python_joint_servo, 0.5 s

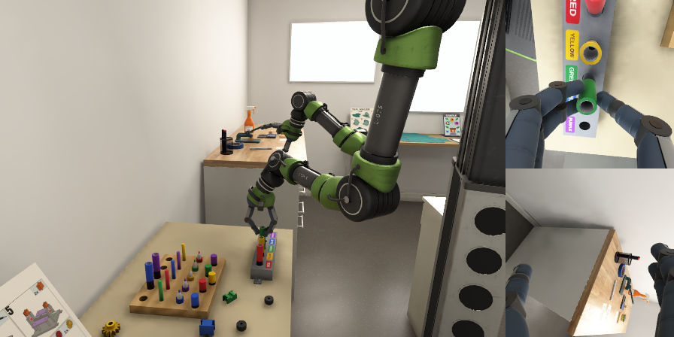R joints 18 3 121 0 -107 0, 569 -374 320, 80 -25 -54, 52 -16 84, 126, tips 0 -75 146, 12 74 147, -12 74 147. L joints -38 3 91 -32 -73 -121, 455 -7 102, -4 0 -100, 95 30 -4, 12, tips 0 15 145, 12 -14 146, -12 -14 146. Torso joints 755. Base. Camera 73 889 594, 40 -87 -28, -91 -42 0
right.servo_j([0.306, 0.047, 2.110, 0.003, -1.859, -0.002])
right.gripper.move(0.126)
right.move_thumb(0.000, -0.075, 0.146)
right.move_index(0.012, 0.074, 0.147)
right.move_middle(-0.012, 0.074, 0.147)
left.servo_j([-0.669, 0.049, 1.585, -0.565, -1.275, -2.108])
left.gripper.move(0.012)
left.move_thumb(0.000, 0.015, 0.145)
left.move_index(0.012, -0.014, 0.146)
left.move_middle(-0.012, -0.014, 0.146)
torso.move(0.755)
base.move(0.000, 0.000, 0.000)

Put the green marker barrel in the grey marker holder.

left.servo_j([-0.670, 0.050, 1.547, -0.571, -1.244, -2.085])
left.gripper.move(0.017)
left.move_thumb(0.000, 0.018, 0.145)
left.move_index(0.012, -0.018, 0.147)
left.move_middle(-0.012, -0.017, 0.147)
